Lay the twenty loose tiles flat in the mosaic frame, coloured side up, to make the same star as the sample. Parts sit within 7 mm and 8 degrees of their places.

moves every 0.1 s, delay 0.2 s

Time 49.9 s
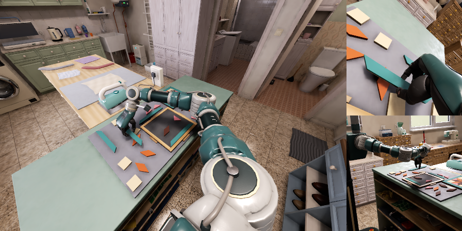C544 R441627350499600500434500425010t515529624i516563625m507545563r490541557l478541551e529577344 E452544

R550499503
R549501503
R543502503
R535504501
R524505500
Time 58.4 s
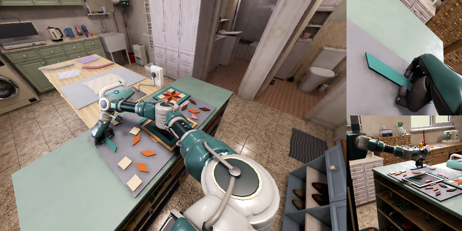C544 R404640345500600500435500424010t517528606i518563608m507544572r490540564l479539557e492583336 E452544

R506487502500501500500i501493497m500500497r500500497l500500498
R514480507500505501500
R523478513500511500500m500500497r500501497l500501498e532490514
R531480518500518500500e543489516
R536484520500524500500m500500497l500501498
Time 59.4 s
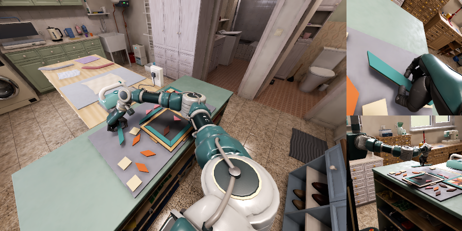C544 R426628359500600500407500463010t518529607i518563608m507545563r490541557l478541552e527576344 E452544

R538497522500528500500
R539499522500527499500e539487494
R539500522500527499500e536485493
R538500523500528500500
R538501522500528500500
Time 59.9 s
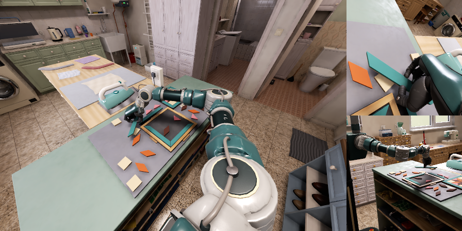C544 R446627371500600500401500511010t518529607i518563608m507545563r490543556l478542551e548570341 E452544

R538503522500528500500
R538505522500527500500
R534507520500523500500
R529509516500517500500
R520510511500509499500
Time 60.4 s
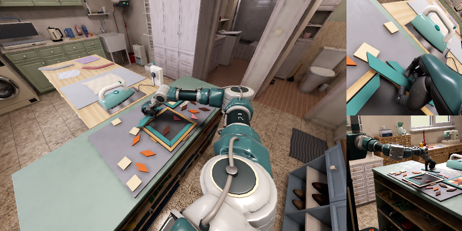C544 R465629383499600499418500557010t518529607i518563609m507545563r490543556l478542551e561566337 E452544

R513509506
R505505502
hold
R500499498
hold
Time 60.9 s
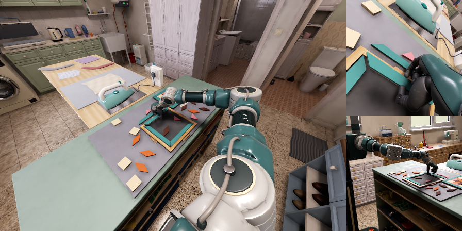C544 R473633388500600499425501566010t518529607i518563609m507545563r490543556l478542551e563566335 E452544

hold
R500502498499499501500
R500505498498498502500
R500507498
R500507499500499501500
R500505499
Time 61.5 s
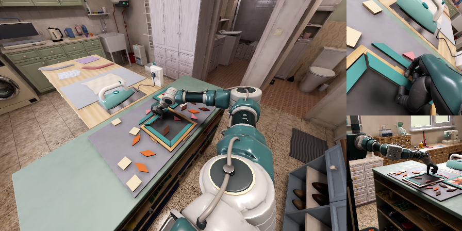C544 R473635387498600497423500564010t518529607i518563609m507545563r490543556l478542551e563567335 E452544

R500502499
hold
hold
hold
Rt500503498i501496498
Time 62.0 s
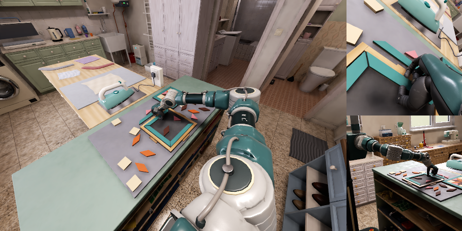C544 R473637388498600498423500564010t518529607i518563609m507545563r490543556l478542551e563567335 E452544

Rt499500500i500499500
R499498499t500499500i500501500
R499497499t500498500i500502500
R498493500t500497500i500503500m500500501
R494488503t499495500i499506500m500499502r500499502l500499501
R485484511500498500500i499505499m500499505r500498504l500499503
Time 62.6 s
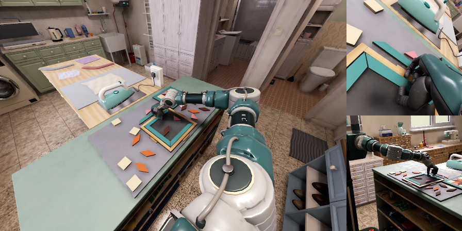C544 R473637388498600497423500564012t518527607i518565609m507545563r490543556l478542551e563567336 E452544

R475484519501497499500t500498499m500499507r500497505l501497504
R465488527502495499500m500499507r500499506l501498505
R459492531502495499500t500501500m500500505l500499502e451510516
R462497530502495499500m499500503r500500504l500500502
R469499525502496499500r500500502l501500502
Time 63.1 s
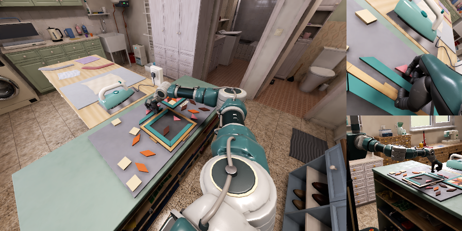C544 R459630399499600498419500559018t517523606i517570608m507543572r490541563l478539556e548571341 E452544

R479502516m500500501r500500502l501500502
R487503509501499500500l500500502
R495502504l500500502
hold
hold
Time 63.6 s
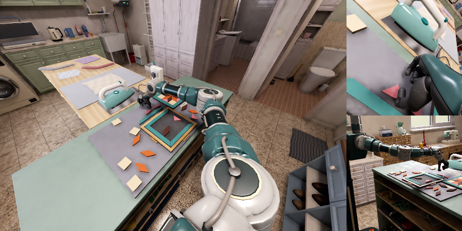C544 R450631408500600500417500556018t517524607i517570608m506543574r490540566l478539558e535573344 E452544

R500499498
Rt500497500i500503500
R500499498501500501500t498492500i499508500
R500499498502500502500t497487508i498513508
R501500498502500502500t498485514i498516516
R501500497502500502500t500489514
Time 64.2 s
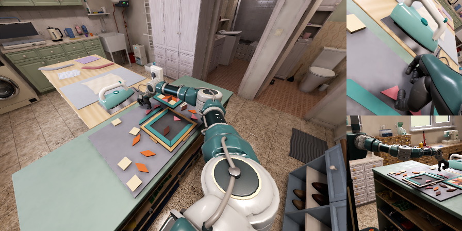C544 R449631408499600501417498556029t515517609i516578610m506543574r490540566l479539560e535574344 E452544

R501500498502500503500
R501499498502500503500
R501500498501500503500
R500500497501500503500t500499500
R500501497502500502500
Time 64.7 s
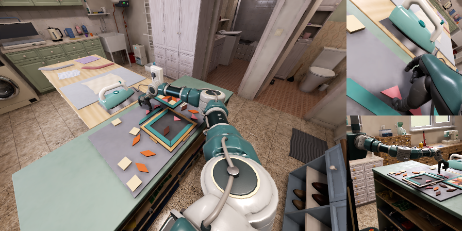C544 R450631408494600504417493556045t515506623i514590624m506543574r490540566l479539560e537574343 E452544

R500500498502500502500
R501501498502500502500t500499500
R501500498502500503500
hold
hold
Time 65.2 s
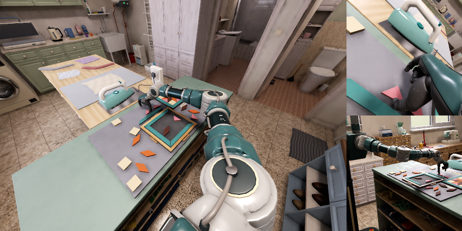C544 R450632408491599507418488555047t515504623i514590624m506543574r490540566l479539560e539575343 E452544

hold
R500502498
R500504498
R500504498
R500503498
R498501499
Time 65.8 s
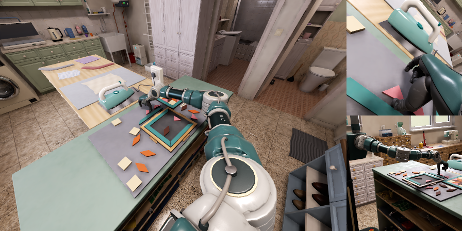C544 R450633408489599507418487555047t515504623i514590624m506543574r490540566l479539560e540576342 E452544

R496500501
R493498503
R492499504
R490499504
R491499504
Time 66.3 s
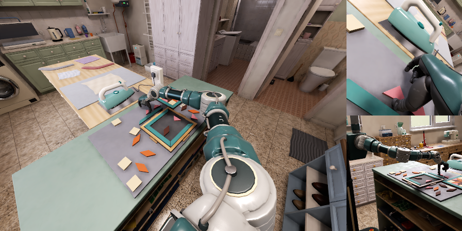C544 R448634409489599508418487555047t515504623i514590624m506543574r490540566l479539560e538576343 E452544

R492498503
R495498502
R497497500
R499495499
R501493498
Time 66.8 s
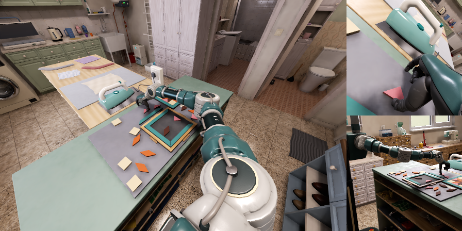C544 R444634412489599507418487555047t515504623i514590624m506543574r490540566l479539560e532577343 E452544

R502491497
hold
hold
hold
R499499499496500494500t500501499i501497496
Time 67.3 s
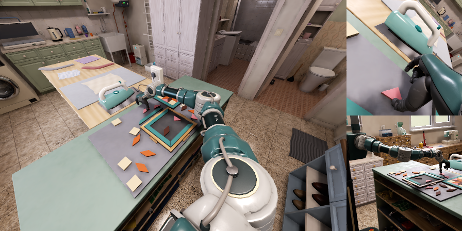C544 R444631412489599508418487555047t515504623i514590624m506543574r490540566l479539560e533576343 E452544

R500499499493501489500t500506493i501491488
R501499497494501491500t500512484i501488485
R505501496497502496500i501490489
R507502495500502499500t501508491i501497495e504497501
R507504495500503500500t500502497i500498499
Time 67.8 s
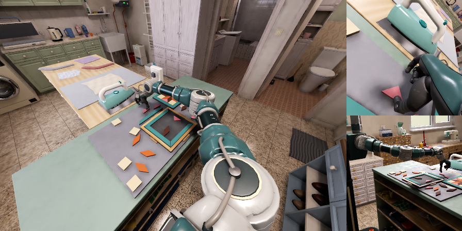C544 R445632411499600500417499556035t516511616i516579612m506543574r490540566l479539560e527575344 E452544

R505505496500503500500i500498500
R504507496500503500500t500502500i501495499m500500499r500500499l500500499
R503508496t500501500i500499500m500500501r500499500l501500500
R503508497500502500500i500501500m500500501
R502507498r500500501l500500501
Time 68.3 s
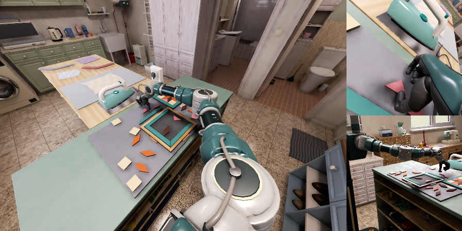C544 R448635410500600500420500561024t516519607i517572607m506543573r490540566l479539559e531575344 E452544

R501505498
R501504498t500501500
R500502498
hold
R500499498
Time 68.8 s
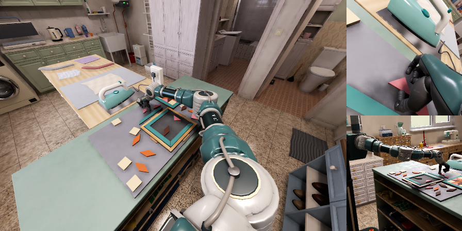C544 R448638410500600500421500562024t516519607i517574608m506543575r490540567l478539560e531576344 E452544

hold
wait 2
R500502498t500502500i500497500
R500505498t501504500i501495500
R500505498
Rt501504500i501495500
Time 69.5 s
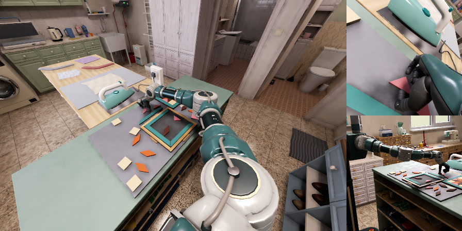C544 R448639409500600500421500562022t516521607i517572608m506543575r490540567l478539560e531576344 E452544

hold
Rt500498500i499500500
Rt500500499i500498499m500500499r500500499l500500499
Rt500503498i501496498m500500497r500500497l501500497
Rt500505498i501494498
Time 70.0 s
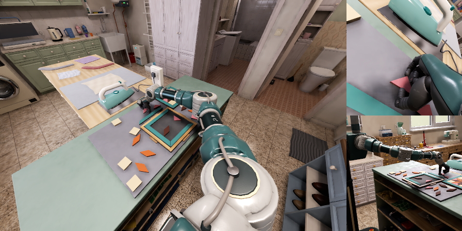C544 R448640409500600500421500562018t517523607i517568608m506543575r490540567l478539560e530577344 E452544

R500498498m500500497r500500497l501501497
R501492497t500506499i501493498m500500497r500500497l501500497
R503486494501501500500m500500497r500500497l500500498
R508480487501507500500m500500497r500500497l500500498
R513479480500513500500t500505498i501494498m500500497r500500497l500500498
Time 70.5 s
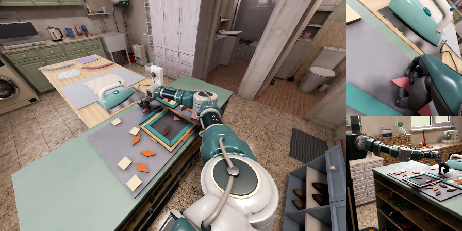C544 R448639409500600500421500562016t517524607i517567608m506543570r490540562l479540555e531576344 E452544

R516482475500520500500t500504498m500500497l500501498
R516487473500525500500t500505498m500500497r500501498l500501498
R516491472500527500500i501493497m500500497r500501498l500501498
R517493471500528500500m500501498
R518494471500528500500m500501498r499501499l500501499e510495498
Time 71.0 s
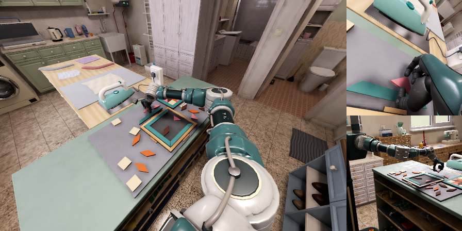C544 R455630399500600500444500583015t517525607i518567608m506544565r490540558l479541552e543571343 E452544

R518494472500528500500t500506498m500501499
R517496472500528500500r500501499
R517498471499529500500
R518499471499529499500
R518500471499528499500r499502499
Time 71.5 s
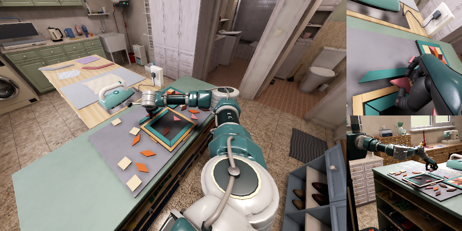C544 R464628385499600501489499599016t517525607i518567608m506545563r490542556l478542551e548570342 E452544

R518501470499528499500
R518503470499528500500
R517504470499528499500e493503502
R517505471499527499500e493505501
R516506473499524499500e495507500
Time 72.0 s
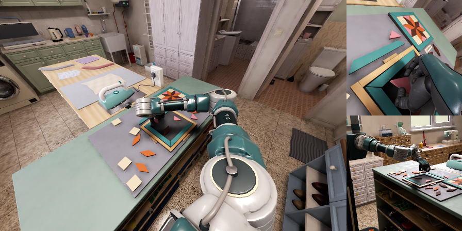C544 R474629369499600501543500590016t517525607i518567608m506545563r489543556l478542551e546573342 E452544

R514508475499519499500e498508499
R511509482499511499500e500505499
R507508488500505500500
R504506493
hold
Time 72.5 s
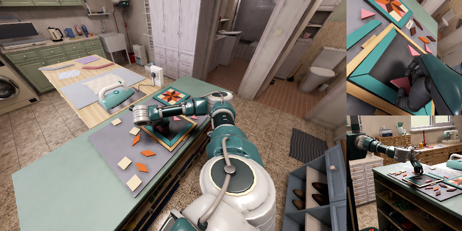C544 R480633359500600500566500575016t517525607i518567608m506545563r489543556l478542551e545575342 E452544

hold
hold
R499502499499496500500
R500505500500492500500
R501506499
R500506499
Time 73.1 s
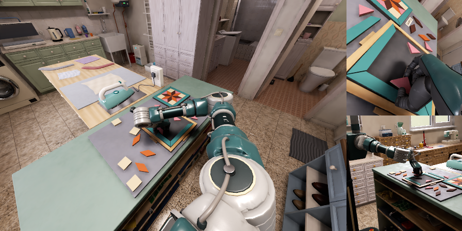C544 R480634359500600500563500577016t517525607i518567608m506545563r489543556l478542551e546575341 E452544

hold
hold
R500499498
hold
Rt500504498i501494497
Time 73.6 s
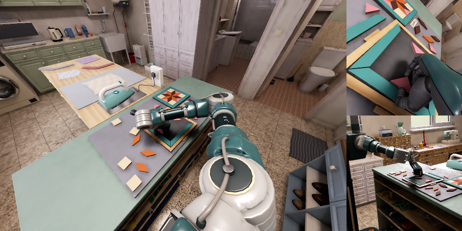C544 R480637359500600500561500579016t517525607i518567608m506545563r489543556l478542551e546576341 E452544

Rt500501499i500498499
R500498499t500499500i500501500
Rt500498500
R500498499t500497500i500502500
R500494501t499494500i499507500m500499504r500498504l501498502
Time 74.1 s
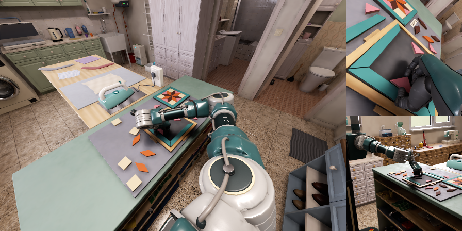C544 R481636359500600500561500579016t517525607i517568608m506545563r489543556l478542551e546576341 E452544

R499488505500499500500t499496500m500498507r500499503l501497503
R496483514500494500500m500498507r500498507l500498505
R493482523500488500500m500500506r500500504
R491483532500481500500t500501499i500500499m500501504r500500504l500500503
R491487537500476500500m500501503r500500502
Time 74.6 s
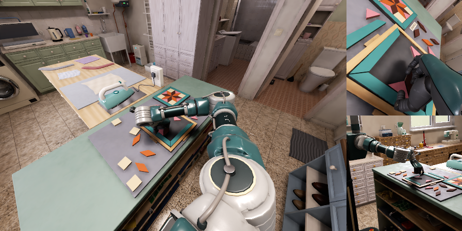C544 R480632362500600500558500581025t516519607i517574608m506543569r490541560l478539554e547574341 E452544

R490490539500473500500r500500502l501500502
R490492539500473500500r500500502
R489494539501473501500m500500501l501500502
R489496539501473501500r500499501
R489498539500472501500
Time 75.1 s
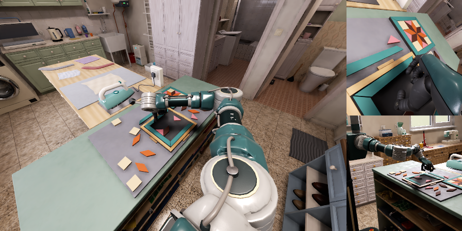C544 R475626380501600499521501598024t517520606i517574607m506544574r490541565l479539558e551570341 E452544

R489499540500472500500r500499501e496497502
R489501540500473500500e492498503
R489502539500473501500e488500504
R489503539500473501500
R490504539501474501500
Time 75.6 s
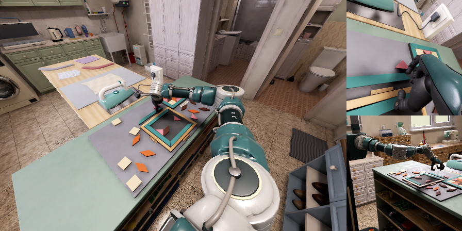C544 R470625401501600499473501596024t516520606i517574607m506544574r490540566l479539560e550568341 E452544

R490506535501478501500
R491508530501483501500
R494510520501490501500
R497509511
R499506503501499500500
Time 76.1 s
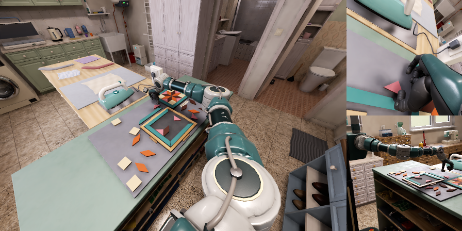C544 R465629422500600499436501577024t516520606i517574607m506544574r490540566l479539560e536572344 E452544

hold
hold
hold
R500499497501500501500t499493503i499506503
R500499497502500502500t498489511i498511512
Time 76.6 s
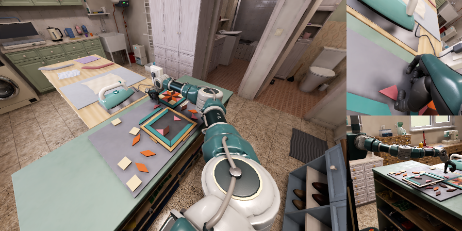C544 R464631424500600500434500575024t516520606i517574607m506544574r490540566l479539560e534573344 E452544

R501500497503500503500t499486516i499513516
R501500498503500503500t500492512
R501500498503500502500
R500500497503500502500i500500501
R500500497502500502500
